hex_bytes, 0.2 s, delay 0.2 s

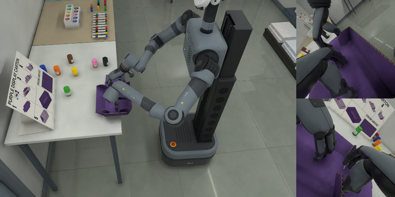R -182 1153 1093, 1 100 1, -99 1 -11, 46, tips 16 16 124, 26 78 125, 6 78 124, -15 79 121. L -175 1171 963, -2 100 1, 13 1 -99, 74, tips 17 0 123, 28 -90 125, 6 -90 124, -17 -91 121. Base. Camera 1989, 1 76 65, 100 -2 0

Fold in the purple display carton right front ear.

81F80E7DD8008008008618058037F280080080080080080080080080080080080080080080063580B7E8806800800800800800800800800800800800800
